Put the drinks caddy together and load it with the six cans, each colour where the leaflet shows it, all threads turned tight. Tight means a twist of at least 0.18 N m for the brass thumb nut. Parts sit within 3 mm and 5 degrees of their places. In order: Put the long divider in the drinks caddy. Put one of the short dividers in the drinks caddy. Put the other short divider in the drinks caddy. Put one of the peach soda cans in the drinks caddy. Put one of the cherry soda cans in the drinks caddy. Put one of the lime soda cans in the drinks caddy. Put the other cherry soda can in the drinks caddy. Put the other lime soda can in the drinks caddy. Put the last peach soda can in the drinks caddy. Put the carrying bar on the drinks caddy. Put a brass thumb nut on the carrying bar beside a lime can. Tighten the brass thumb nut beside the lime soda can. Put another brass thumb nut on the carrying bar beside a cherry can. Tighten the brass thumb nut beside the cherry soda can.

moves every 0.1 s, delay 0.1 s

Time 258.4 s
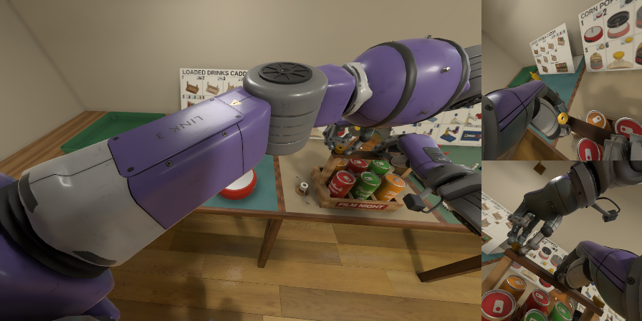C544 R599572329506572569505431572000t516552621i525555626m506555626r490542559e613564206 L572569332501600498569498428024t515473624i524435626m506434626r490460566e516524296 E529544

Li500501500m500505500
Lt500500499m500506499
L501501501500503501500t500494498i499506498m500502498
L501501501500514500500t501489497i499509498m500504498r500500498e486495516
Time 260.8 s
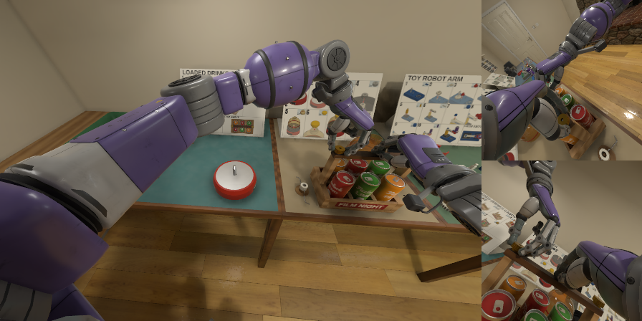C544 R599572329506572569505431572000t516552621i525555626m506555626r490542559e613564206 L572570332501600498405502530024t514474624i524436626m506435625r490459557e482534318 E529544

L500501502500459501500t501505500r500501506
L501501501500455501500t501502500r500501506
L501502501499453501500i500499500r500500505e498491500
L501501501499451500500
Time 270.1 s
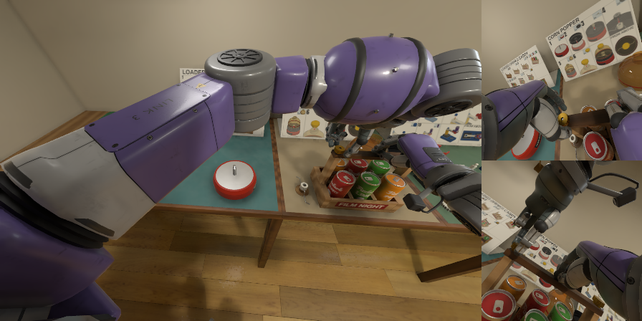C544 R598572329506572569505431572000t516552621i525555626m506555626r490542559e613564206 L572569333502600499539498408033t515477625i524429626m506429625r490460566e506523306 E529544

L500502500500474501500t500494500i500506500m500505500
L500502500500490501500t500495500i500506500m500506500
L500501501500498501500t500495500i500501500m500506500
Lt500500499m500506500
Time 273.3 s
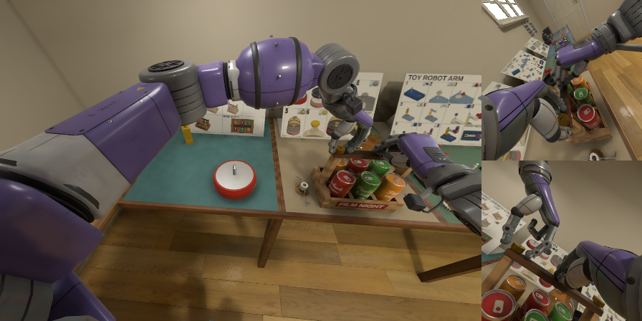C544 R599572329506572569505431572000t516552621i525555626m506555626r490542559e613563206 L572570332500600499405500470034t515478624i523429626m506429626r490460562e475528321 E529544

L501500502500448501500
L501501501500446501500
L501500501500446501500
L501501501500447501500e545491480
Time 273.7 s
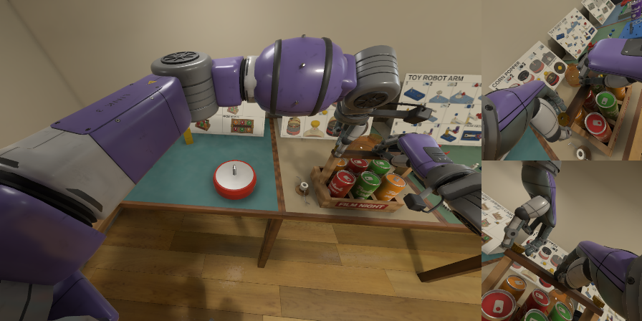C544 R599572329506572569505431572000t516552621i525555626m506555626r490542559e613563206 L572569332501600498450499413034t515478624i523429626m506429626r490460566e484525318 E529544

L501501501499446502500
L500501501499446502500
L500502501499446502500t500498500i500502500m501502500e549503465
L500502500500453502500t500495500i500506500m501506500
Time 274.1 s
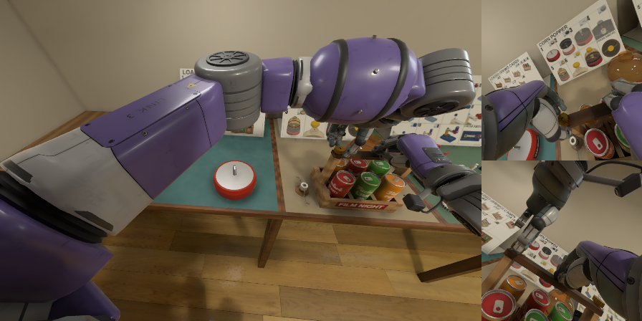C544 R599572329506572569505431572000t516552621i525555626m506555626r490542559e613564206 L572570332502600498525498403034t515478624i523429626m506429626r490460566e502524309 E529544

L500501499500462502500
L500501500499478501500t500495500i500506500m500506500
L500501500499491500500t500496500i500506500m500506500
L501502501500498500500t500496500i500506500m500506500
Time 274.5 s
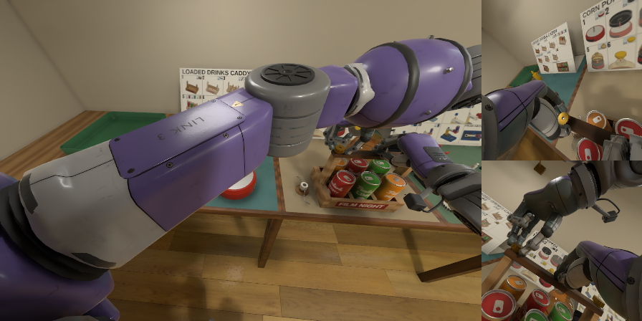C544 R598572329506572569505431572000t516552621i525555626m506555626r490542559e613563206 L572569332501600498572498430023t515473624i523435626m507435626r490460566e517524295 E529544

L501502501t500501500i500502499m500502499
L501502500500502501500t500495498i500503498m499503498
L501502500500511500500t501489497i499506498m499505497r500500497
L502501501500523500500t501485496i499508498m499507497
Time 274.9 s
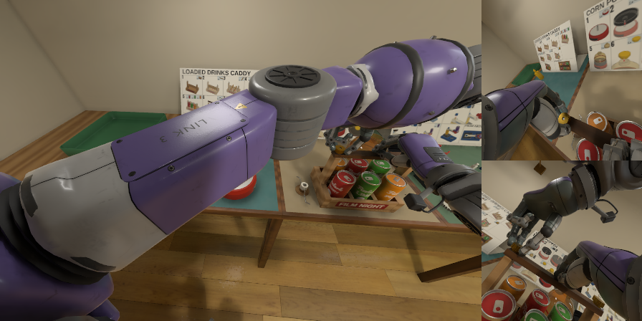C544 R599572329506572569505431572000t516552621i525555626m506555626r490542559e613563206 L572569332501600499572499431020t515472624i524437626m507437626r490460566e518525295 E529544

L501501501500537499500t501487497i498509498r500500497e463494534
L501501501499547499500r500500497
L501501501499552500500
L502501501500553500500t498488496r500500497e454498527
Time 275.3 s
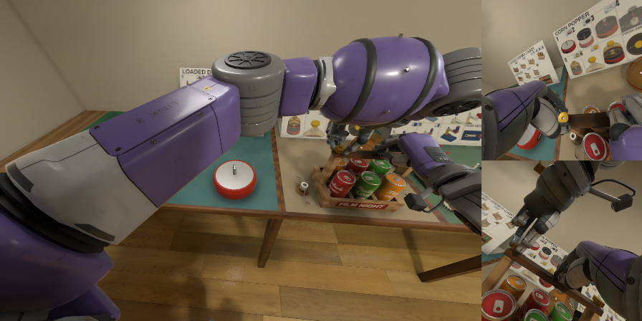C544 R599572329506572569505431572000t516552621i525555626m506555626r490542559e613563206 L572569332501600499531499405017t517470624i524437626m505438625r490460562e504523307 E529544

L502501501500554499500i499510497m501505498r500499497
L502501500499554499500e456502519
L501502500499554499500t495489497i499508497r500499498
L501501501500489500500r500499498
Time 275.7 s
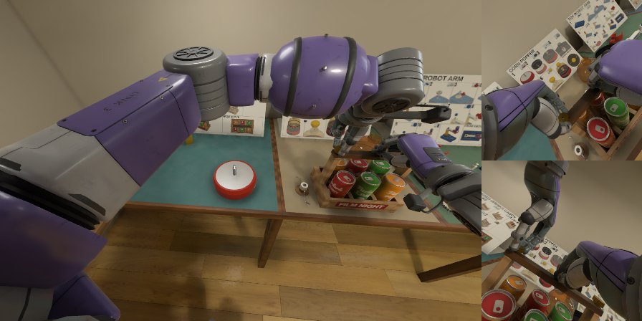C544 R599572329506572569505431572000t516552621i525555626m506555626r490542559e613564206 L572570332500600499455499411017t519470624i524437626m506438625r490459558e485524317 E529544

Lt493489497m500507497
Li499506498m500508497r500499499
Lt499489497m500510496r500499499
hold
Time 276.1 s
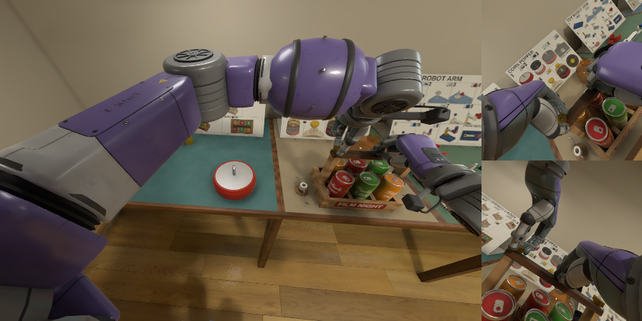C544 R598573329506572569505431572000t516552621i525555626m506555626r490542559e612564206 L572570332501600499463499407017t514469624i524440625m507436626r490458556e487524317 E529544

L500501501500500500500
hold
hold
L500501502
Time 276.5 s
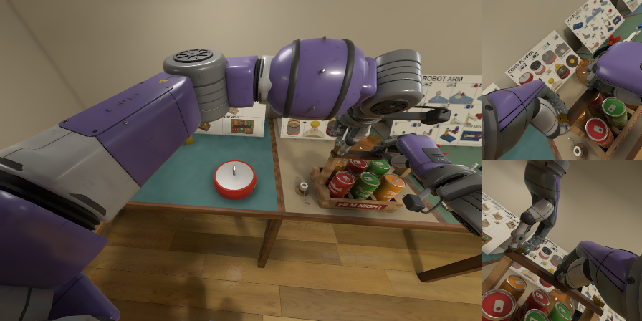C544 R598573329506572569505431572000t516552621i525555626m506555626r490542559e613564206 L572570332501600499462500407017t514469624i524440625m507436626r490457556e487524317 E529544

L501501501500500500500t500488497
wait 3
Lt500489497i499504499
Lt500495499i500502500m499504499
Lt500501500i500499500m500499500
Lt500501500
Lt500502500i500498500m501498500
Lt500502500i500498500m500498500
Lt500504500i500496500m500496500
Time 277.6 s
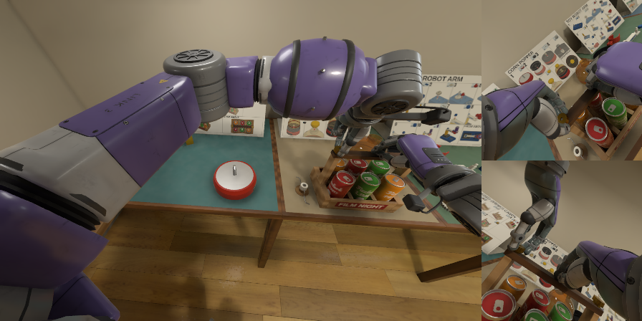C544 R599573329506572569505431572000t516552621i525555626m506555626r490542559e613564206 L572570332501600499462500407021t514471624i524438625m507433626r490457556e487524317 E529544

Lt500505500i500493500m500495499r500502504
Lm499497499r500501505
Li500496500r500501505
Lt501501500r500501506
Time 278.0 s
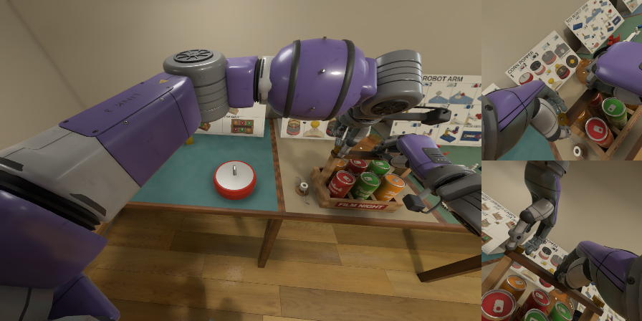C544 R599573329506572569505431572000t516552621i525555626m506555626r490542559e613564206 L572570332501600499462500407031t514476624i524431625m507429625r490458560e487524317 E529544

L499501503500493501500i500499500r500501505
L497501504500485501500t501498500i500501500r500501504
L497501504500486501500t500495500i500504500m500504500
hold
